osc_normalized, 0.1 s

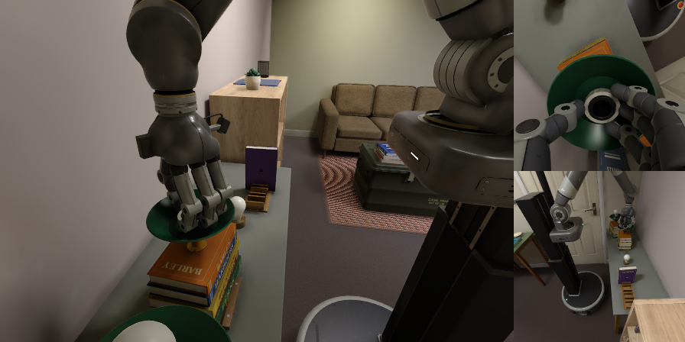R 556 198 243, -2 3 -100, -84 54 3, 47, tips 0 -32 175, 30 24 176, 0 38 178, -30 21 175. Base. Camera 385 532 510, 13 -88 -46, -99 -16 2

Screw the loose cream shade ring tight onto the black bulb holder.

[-0.003, -0.005, -0.001, -0.001, -0.003, -0.324, 0.58, 0.000, 0.000, 0.000, 0.000, 0.000, 0.000, 0.000, -0.006, 0.000, 0.000, 0.000, 0.000, 0.000, 0.000, 0.000]
